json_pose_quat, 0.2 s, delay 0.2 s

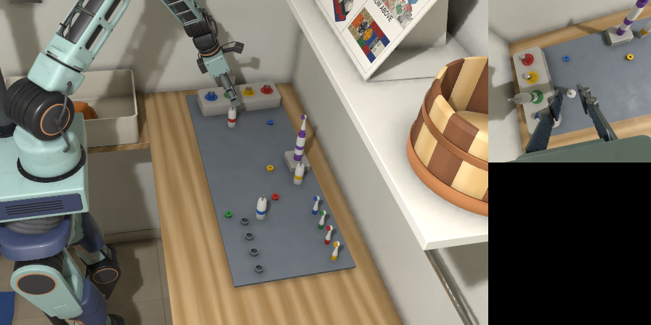R 532 354 128, 40 -1 -92, 0 -100 1, 37. Base. Camera 204 -951 1132, 20 69 -69, 97 -22 6
{"arm": {"position": [0.532, 0.354, 0.128], "rotation": [0.006, 0.979, 0.001, 0.203], "gripper": 0.037}, "base": [0.000, 0.000, 0.000]}

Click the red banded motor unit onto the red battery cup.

{"arm": {"position": [0.532, 0.355, 0.085], "rotation": [0.000, 0.979, 0.000, 0.203]}}
